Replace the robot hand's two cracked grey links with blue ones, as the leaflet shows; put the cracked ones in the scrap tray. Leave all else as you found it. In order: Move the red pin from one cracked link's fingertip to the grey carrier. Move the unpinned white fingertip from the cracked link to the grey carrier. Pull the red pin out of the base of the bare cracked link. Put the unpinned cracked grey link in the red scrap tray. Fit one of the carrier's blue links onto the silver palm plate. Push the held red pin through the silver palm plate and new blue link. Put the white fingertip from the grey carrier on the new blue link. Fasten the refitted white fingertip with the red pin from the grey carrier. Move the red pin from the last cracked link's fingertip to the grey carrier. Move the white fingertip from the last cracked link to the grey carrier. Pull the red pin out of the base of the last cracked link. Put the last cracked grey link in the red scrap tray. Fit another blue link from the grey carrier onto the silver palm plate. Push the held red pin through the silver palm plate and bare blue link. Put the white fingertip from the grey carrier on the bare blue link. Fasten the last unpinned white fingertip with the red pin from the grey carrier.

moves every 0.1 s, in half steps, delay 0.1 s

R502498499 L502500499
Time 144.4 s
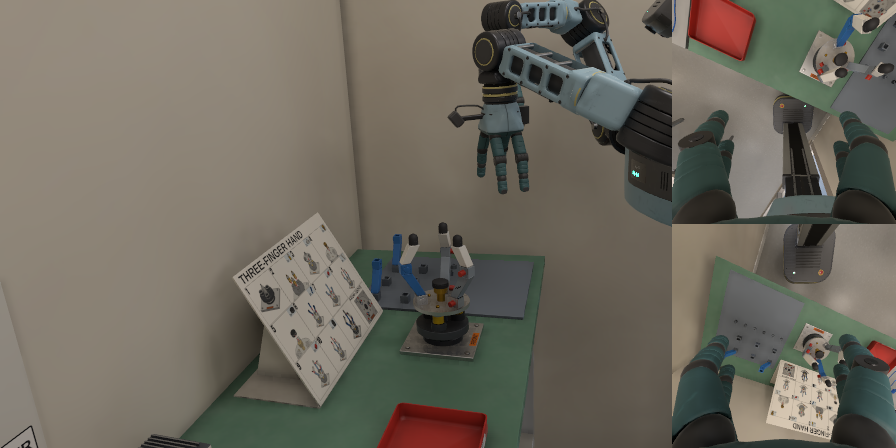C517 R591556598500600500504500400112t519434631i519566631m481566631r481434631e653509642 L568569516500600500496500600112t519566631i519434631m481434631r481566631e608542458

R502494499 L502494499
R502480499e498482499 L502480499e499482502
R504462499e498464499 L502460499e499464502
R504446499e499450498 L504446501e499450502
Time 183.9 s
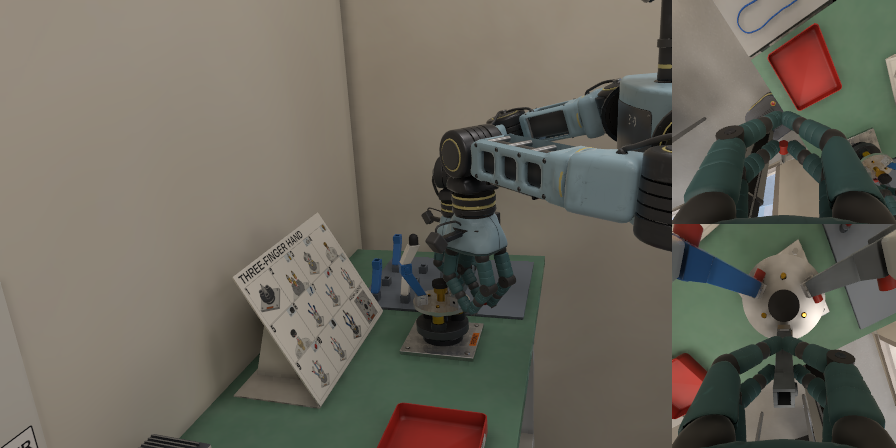C517 R552627547499600501578500562000t519493628i519505627m481516630r481485630e598565608 L541598453500600500439500579000t519503630i519493631m481489631r481511631e578545386

hold
hold
hold
hold
hold
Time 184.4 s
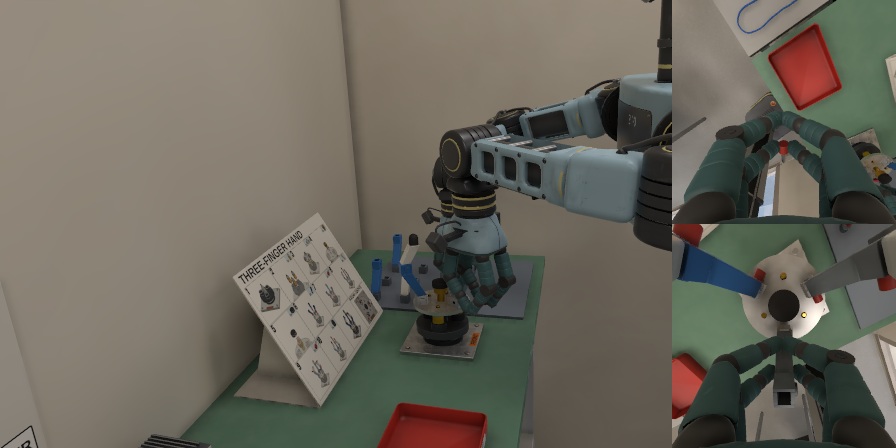C517 R552627547499600501578500562000t519493628i519505627m481516630r481485630e598565608 L541598453500600500439500579000t519503630i519493631m481489631r481511631e578545386

hold
hold
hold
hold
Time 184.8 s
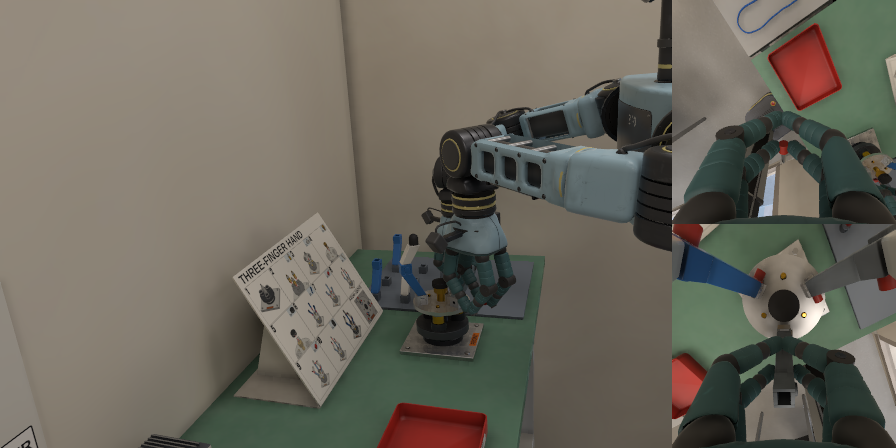C517 R552627547499600501578500562000t519493628i519505627m481516630r481485630e598565608 L541598453500600500439500579000t519503630i519493631m481489631r481511631e578545386

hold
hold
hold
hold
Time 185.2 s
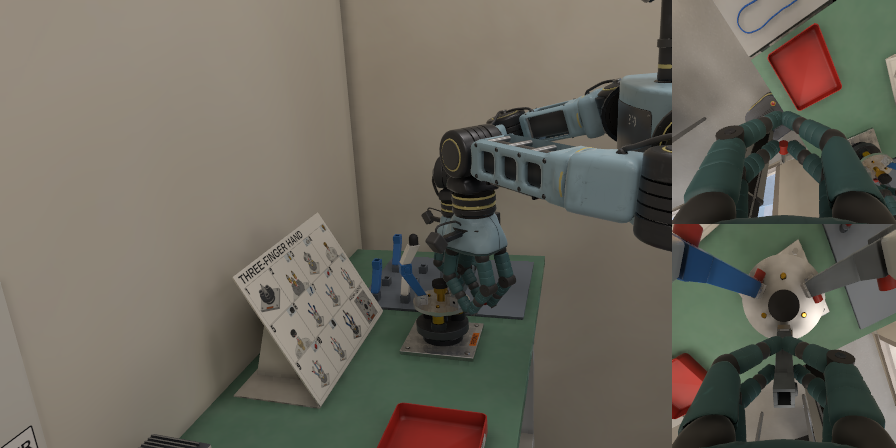C517 R552627547499600501578500562000t519493628i519505627m481516630r481485630e598565608 L541598453500600500439500579000t519503630i519493631m481489631r481511631e578545386

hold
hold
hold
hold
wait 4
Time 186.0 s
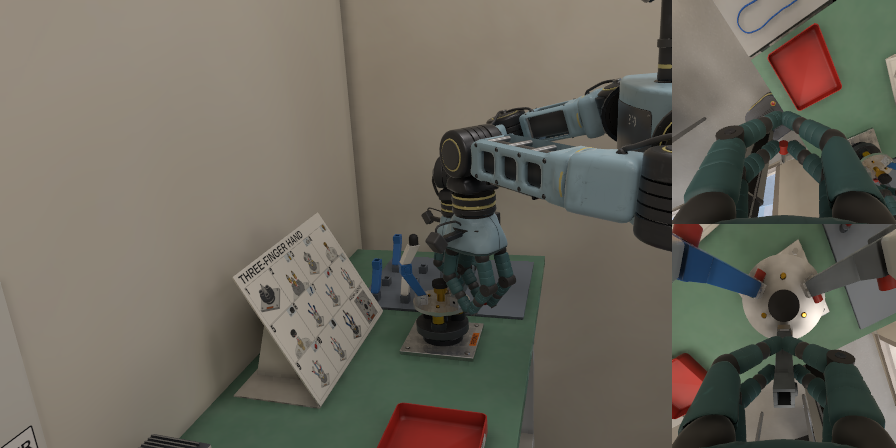C517 R552627547499600501578500562000t519493628i519505627m481516630r481485630e598565608 L541598453500600500439500579000t519503630i519493631m481489631r481511631e578545386

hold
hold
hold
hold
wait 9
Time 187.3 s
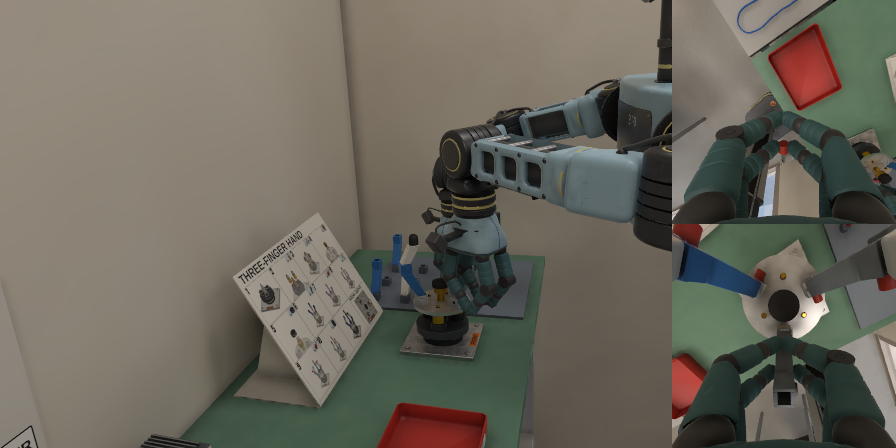C517 R552627547499600501578500562000t519493628i519505627m481516630r481485630e598565608 L541598453500600500439500579000t519503630i519493631m481489631r481511631e578545386

R504492501
R504476501
R502462501498502501500
R502454499498504501500
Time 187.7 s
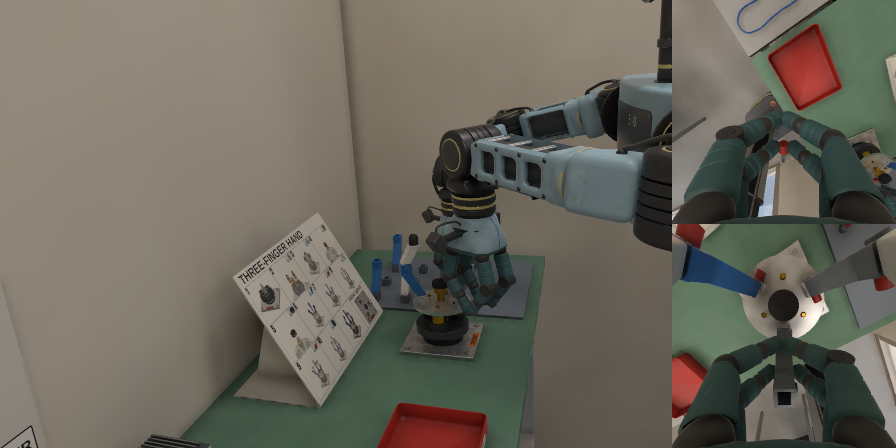C517 R552627547499600501578500562000t519493628i519505627m481516630r481485630e598565608 L541598453500600500439500579000t519503630i519493631m481489631r481511631e578546386

R501450496496512499500
R498442491490530497500
R495434480485550494500
R488426466476572488500
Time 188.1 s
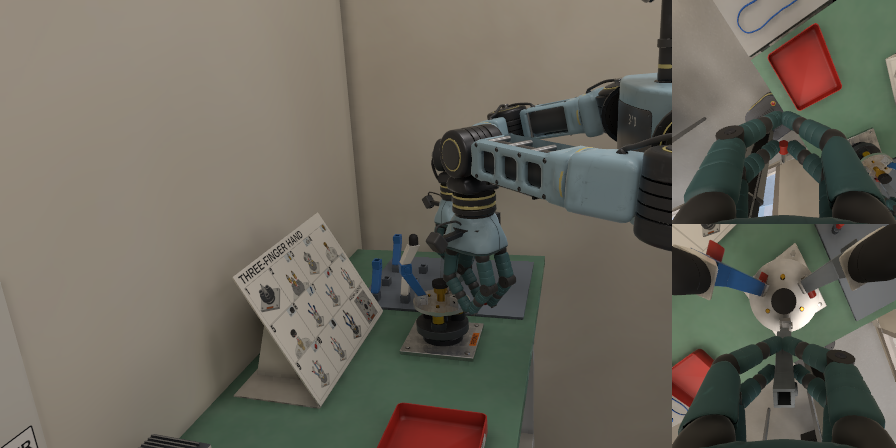C517 R552617546499600498583502556000t519493628i519505627m481516630r481485630e598562609 L541598453500600500439500579000t519503630i519493631m481489631r481511631e578546386

R483422452472586482500e481484487
R480426443469596475500e476486481
R477434438471598470500
R475446436472600464500
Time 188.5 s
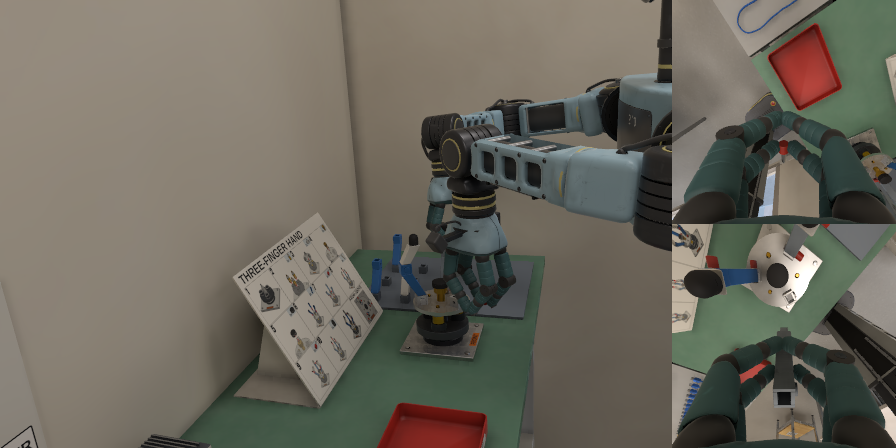C517 R549604539504598482599498511000t519493628i519505627m481516630r481485630e595560607 L541598453500600500439500579000t519503630i519493631m481489631r481511631e578546386

R475456436473600460500
R474468433476600457500
R474478431477598455500e478506474
R472488431480598451500
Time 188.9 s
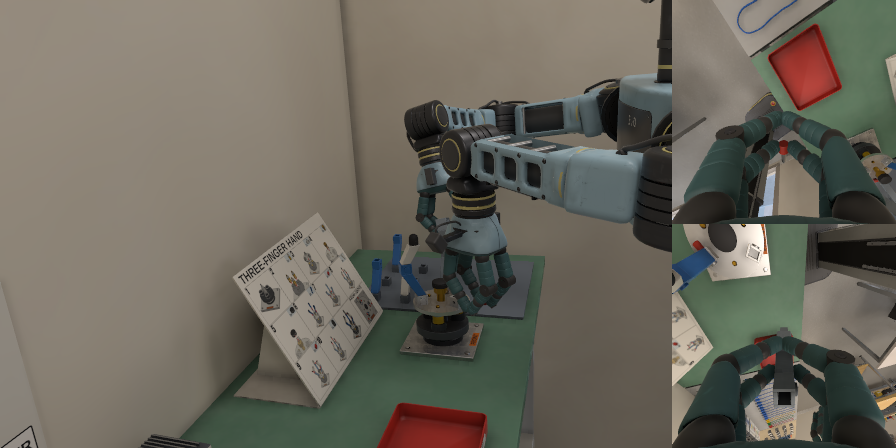C517 R545597528509593465589477461000t519493628i519505627m481516630r481485630e590560602 L541598453500600500439500579000t519503630i519493631m481489631r481511631e578546386

R471498428482600450500
R471508428483600448500
R472518426483600446500
R470528426484600444500e487524472
